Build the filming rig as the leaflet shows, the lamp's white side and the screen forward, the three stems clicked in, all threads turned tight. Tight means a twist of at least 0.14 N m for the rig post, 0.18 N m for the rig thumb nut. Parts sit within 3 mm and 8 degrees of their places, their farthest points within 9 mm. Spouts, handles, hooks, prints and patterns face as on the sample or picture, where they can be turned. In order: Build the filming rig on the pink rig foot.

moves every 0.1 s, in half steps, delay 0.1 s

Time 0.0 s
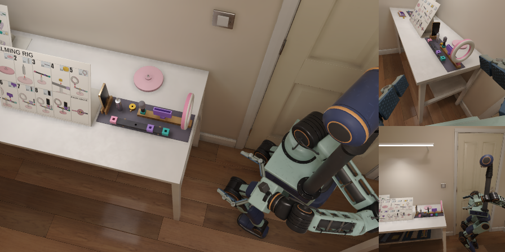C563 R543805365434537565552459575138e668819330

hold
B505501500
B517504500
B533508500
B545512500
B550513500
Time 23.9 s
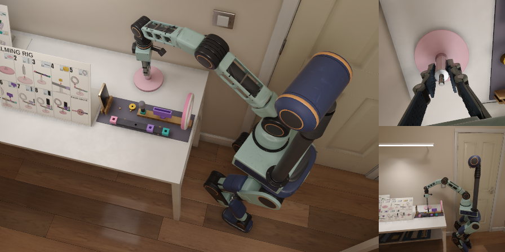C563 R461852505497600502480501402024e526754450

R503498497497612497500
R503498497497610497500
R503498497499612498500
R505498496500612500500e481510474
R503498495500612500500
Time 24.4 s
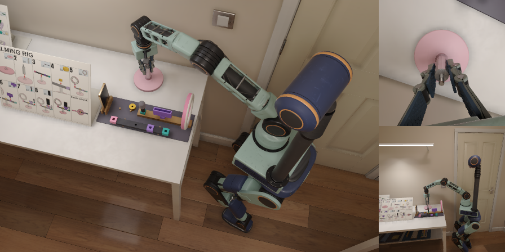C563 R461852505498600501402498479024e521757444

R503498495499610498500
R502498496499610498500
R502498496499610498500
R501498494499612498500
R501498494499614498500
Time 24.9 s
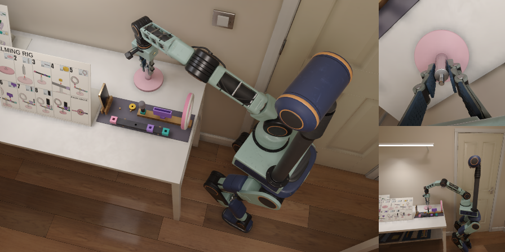C563 R462852505498600501425497566024e518759440

R501498494499612498500
R501498494499612498500e482520478
R501498494499612498500
R501498494499612498500
R499498496499604498500
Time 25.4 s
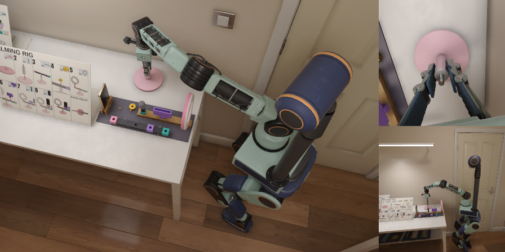C563 R462853504498600501521499598024e514763434

R499498496499566498500
hold
hold
hold
R500498500500500500500
hold
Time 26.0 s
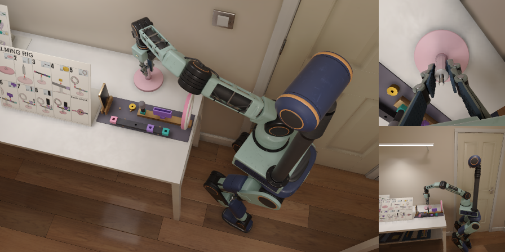C563 R462853504498600501566500575024e512765433

hold
hold
R500500500500500500500
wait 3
R500500500500500500516
hold
hold
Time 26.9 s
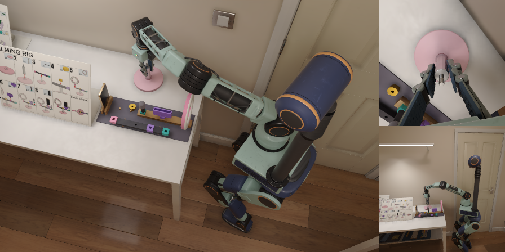C563 R462853504498600501566500575035e512766433

hold
R500500500500488500500
R502500499500448500500
R502498499500410500500
R499498498500394500500
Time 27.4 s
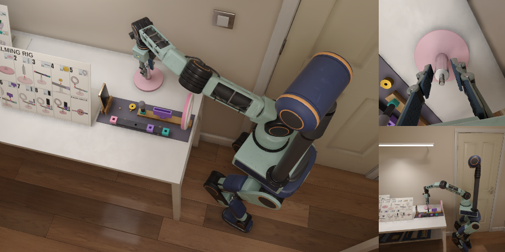C563 R462853504498600501535499594040e513763434

R500500500500392500500
R500500500500392500500
R500498500500392500500e510488515
R500500500500392500500
R498500501500390500500
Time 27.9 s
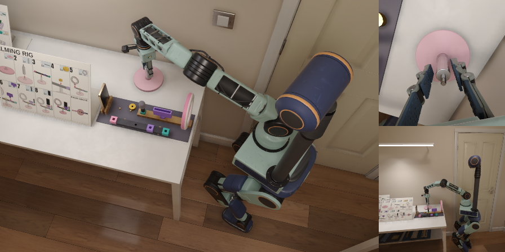C563 R461852504498600502439498579040e517759438

R501500502500392500500
R500500500497392500500
R500498500500392500500
R500500503500392500500
R500500500500392500500e511494517
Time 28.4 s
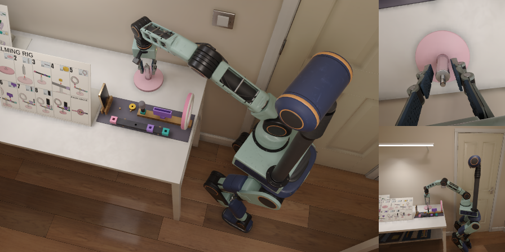C563 R461852504498600502400498500040e520757443

R501500502500390500500
R500500500500390500500
R500500500500392500500
R500500500500390500500
R500498500499392498500
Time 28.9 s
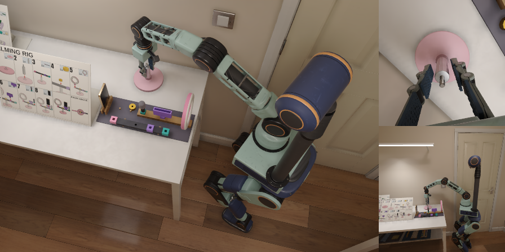C563 R461852504498600502448501415040e524754448

R500500500499392498500
R500502500498390501500
R502500499498392501500e513496516
R501500502500392500500
R500500500500390500500
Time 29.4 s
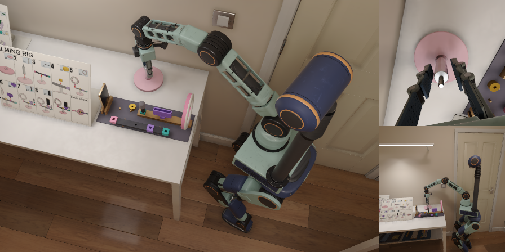C563 R461852504498600502555502416040e529753455

R500500500500392500500
R500500500500392500500
R500500500500392500500
R500500500498392501500
R500500500498392501500
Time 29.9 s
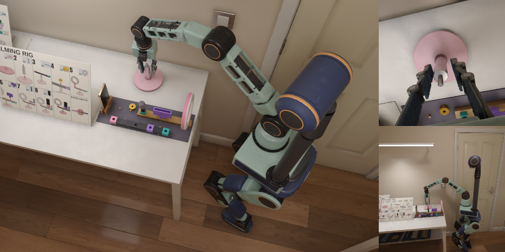C563 R461852505498600502600502493040e532753460

R500500500500392500500
R500500500500402500471
R500500500500442500500
R500500500500482500500
hold
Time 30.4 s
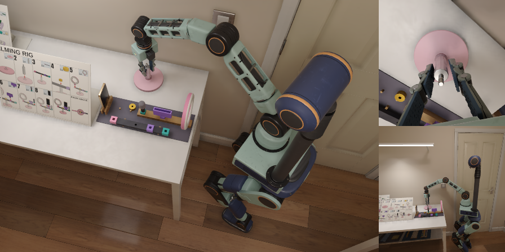C563 R461852505498600502577500564027e535754465

hold
hold
R501500502500510500500
R501500502500550500500
R501500502500592500500e487494477
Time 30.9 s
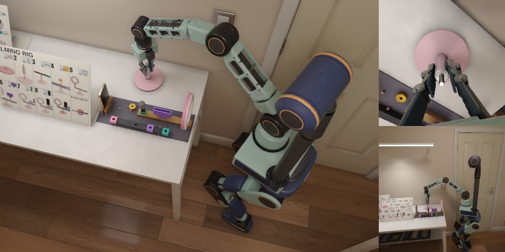C563 R461852504498600502581501558024e535754465

R503500500500610500500
R503500500500612500500
R503500500500612500500
R504500502502612499500
R504500502502614499500
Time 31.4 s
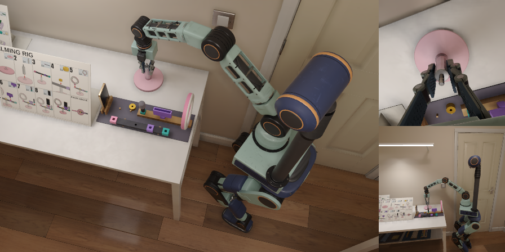C563 R461852504497600502588503453024e531753458

R504500502499616498500
R506500501499612498500
R506500501500614497500
R506500501500614497500
R506500498500614497500e479506471
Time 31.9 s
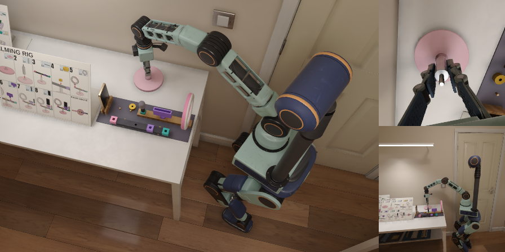C563 R461852505497600502502502400024e527753453

R506500498500612497500
R506500498499614498500
R506500498499614498500
R505500496499614498500
R505500496499614498500
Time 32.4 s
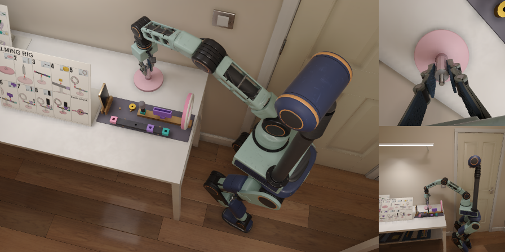C563 R461852505497600502420499440024e523755447

R505500496499612498500
R503500495497612500500
R503500495497614500500e481514477
R502500496497614500500
R502500496499612498500
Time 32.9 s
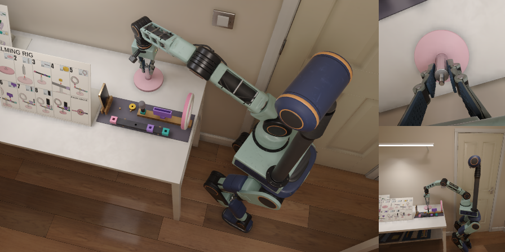C563 R461852505498600501412497548024e518758441

R501500494499614498500
R501500494500612500500
R499500496499612498500
R499500496499614498500
R499500496500612500500
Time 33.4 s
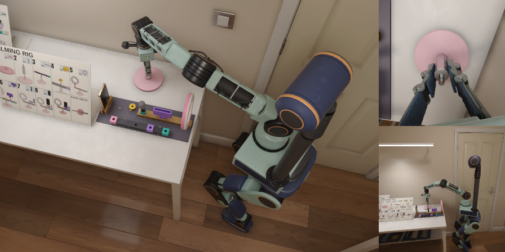C563 R462853504498600501499499600024e515762436

R500500497500612500500e482522478
R499500498499612498500
R499500498499602498500
R499500498500562500500
R500500500500520500500
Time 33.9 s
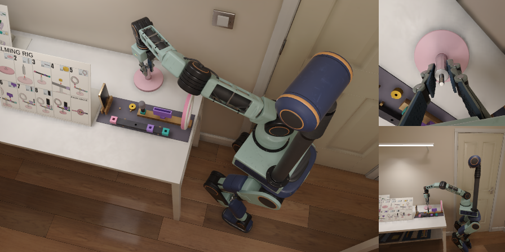C563 R462853504498600501576501565024e512766433

hold
hold
R500500500500500500516
hold
hold
hold
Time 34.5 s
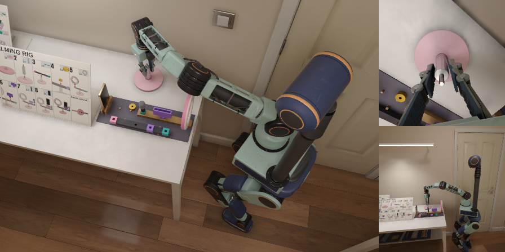C563 R462853504498600501578501563034e511767432

R500500500500488500500
R500500500500448500500
R500500500500410500500
R501500502500392500500
R500500500500388500500
